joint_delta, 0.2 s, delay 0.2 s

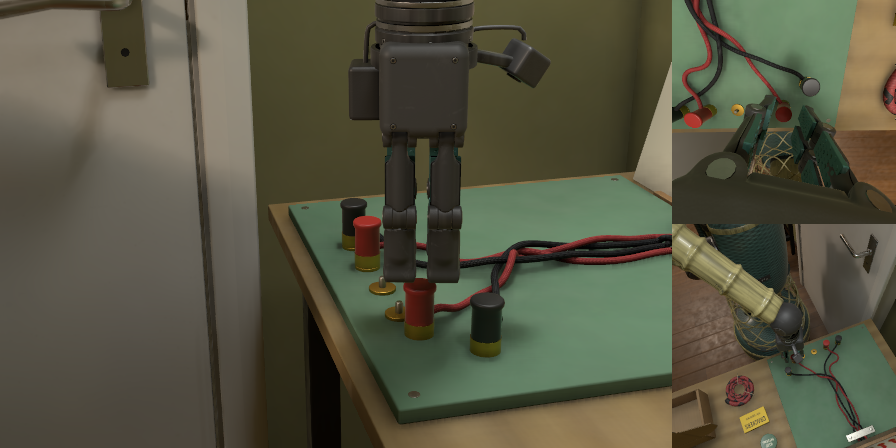R joints 156 10 29 117 -27 -49 65, 601 -48 71, 0 0 -100, -39 -92 0, 33. Torso joints 397. Camera 355 -621 323, 29 89 -36, 95 -31 -2

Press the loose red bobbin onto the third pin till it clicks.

R481486488512493538504500
